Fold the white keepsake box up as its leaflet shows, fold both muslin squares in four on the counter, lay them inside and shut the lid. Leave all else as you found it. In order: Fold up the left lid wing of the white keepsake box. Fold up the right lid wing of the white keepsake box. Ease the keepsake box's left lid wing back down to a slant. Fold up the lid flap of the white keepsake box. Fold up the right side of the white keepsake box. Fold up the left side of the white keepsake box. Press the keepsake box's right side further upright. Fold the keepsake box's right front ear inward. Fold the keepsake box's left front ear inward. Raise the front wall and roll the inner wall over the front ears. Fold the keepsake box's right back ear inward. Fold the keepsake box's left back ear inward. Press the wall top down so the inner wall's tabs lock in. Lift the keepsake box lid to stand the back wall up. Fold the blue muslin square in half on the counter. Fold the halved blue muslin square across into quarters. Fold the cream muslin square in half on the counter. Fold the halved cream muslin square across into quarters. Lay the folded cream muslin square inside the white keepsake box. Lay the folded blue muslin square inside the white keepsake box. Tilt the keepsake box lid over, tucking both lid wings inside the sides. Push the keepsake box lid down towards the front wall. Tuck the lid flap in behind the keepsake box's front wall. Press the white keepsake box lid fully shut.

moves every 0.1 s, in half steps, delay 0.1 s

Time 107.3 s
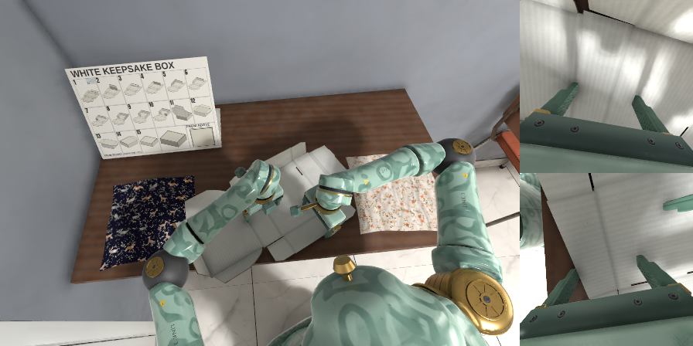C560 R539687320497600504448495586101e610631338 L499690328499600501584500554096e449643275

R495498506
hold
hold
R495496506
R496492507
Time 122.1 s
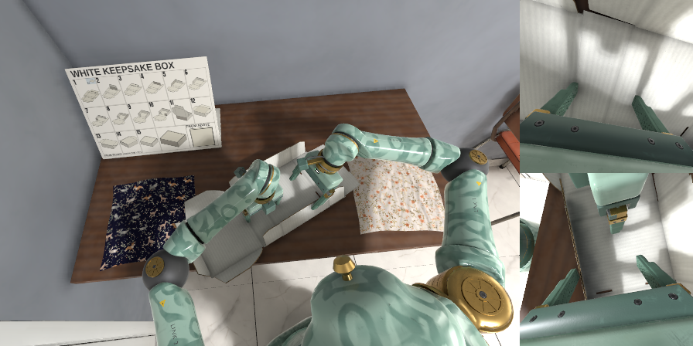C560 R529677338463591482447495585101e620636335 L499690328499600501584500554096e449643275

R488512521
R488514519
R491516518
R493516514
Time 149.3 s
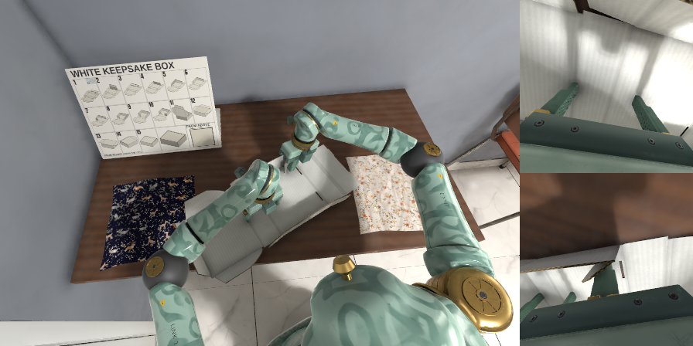C560 R522687365482598489583521552000e597637340 L499690328499600501584500554096e449643275

hold
R496500503
hold
hold
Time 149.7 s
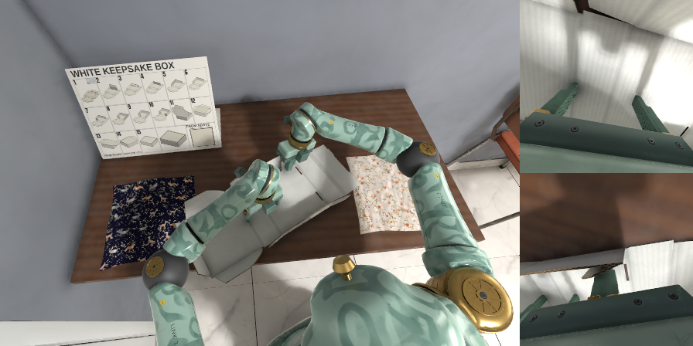C560 R520687365482598489583521552000e595637340 L499690328499600501584500554096e449643275

hold
hold
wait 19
R509502500
R519502498
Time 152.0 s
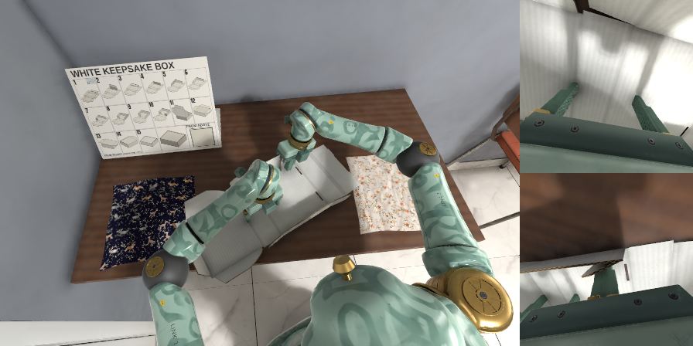C560 R520687365482598489583521552000e595637340 L499690328499600501584500554096e449643275

R531502500
R540502504
R544502515
R540502522
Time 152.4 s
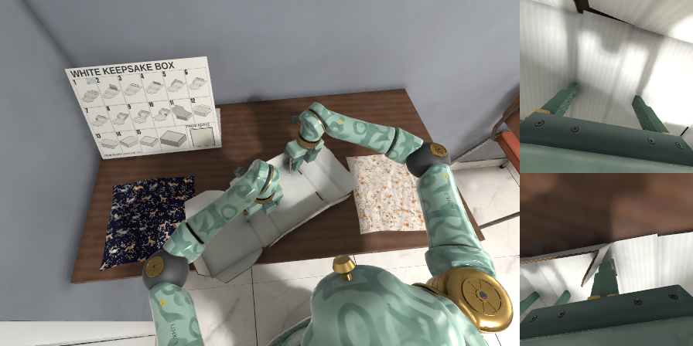C560 R527687365482598490583521552000e601637340 L499690328499600501584500554096e449643275

R536500527
R533500523
R535500511
R540500495
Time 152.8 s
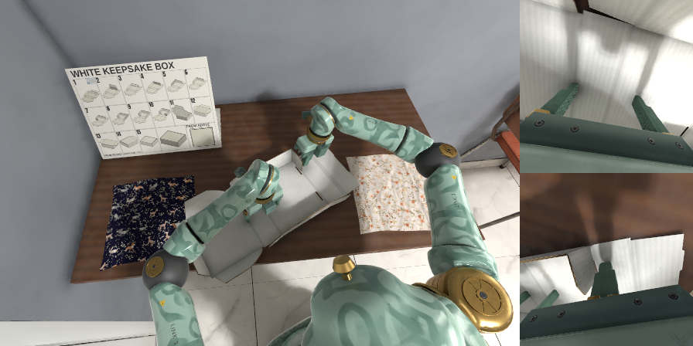C560 R535687370482598489583521552000e606636339 L499690328499600501584500554096e449643275

R541498485
R542498483
R540498482
R540500482
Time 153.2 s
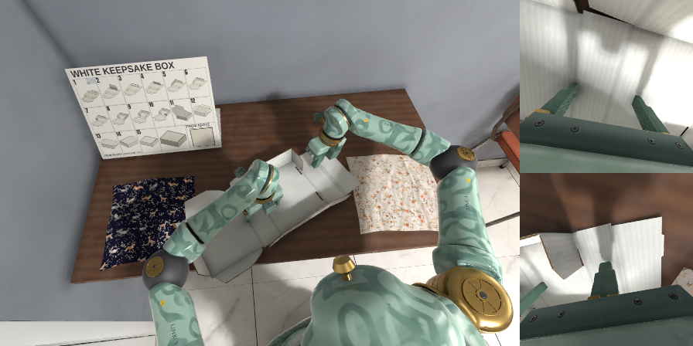C560 R544686367482598490583521552000e615636336 L499690328499600501584500554096e449643275

R539500479
R537500476
R534500472
R532500471
